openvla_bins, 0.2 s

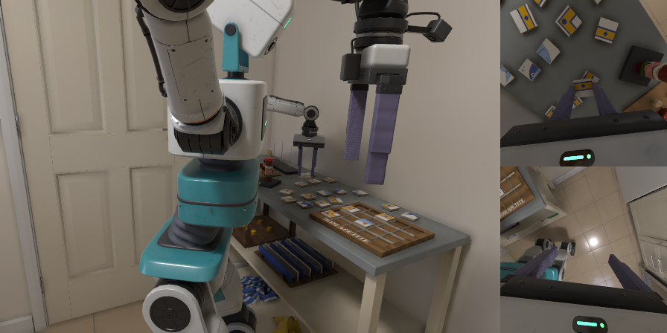R 173 -6 490, -4 97 26, -9 25 -96, 128. L 243 27 1373, -4 96 26, -99 -8 15, 44. Base. Camera 433, 4 -96 -26

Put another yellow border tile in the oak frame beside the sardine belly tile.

128 128 128 128 128 128 255 136 139 88 128 148 133 76 128 128 128
